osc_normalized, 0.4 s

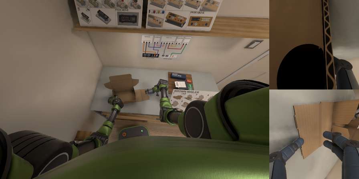R 505 -241 38, 7 74 -67, -3 68 74, 42, tips 0 -32 146, 12 28 147, -12 28 147. L 532 149 26, 67 0 -74, 3 100 3, 4, tips 0 8 143, 12 -13 145, -12 -12 146. Base. Camera 94 -14 965, 46 -8 -88, -18 -98 0

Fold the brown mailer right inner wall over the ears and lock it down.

[0.000, 0.015, -0.001, 0.000, 0.000, 0.000, 0.56, 0.000, 0.026, -0.004, 0.000, 0.000, 0.000, 0.000, 0.000, 0.000, 0.000, 0.000, 0.000, 0.000, 0.000, 0.000, 1.00, 0.000, 0.000, 0.000, 0.000, 0.000, 0.000, 0.000, 0.000, 0.000, 0.000, 0.000, 0.000]
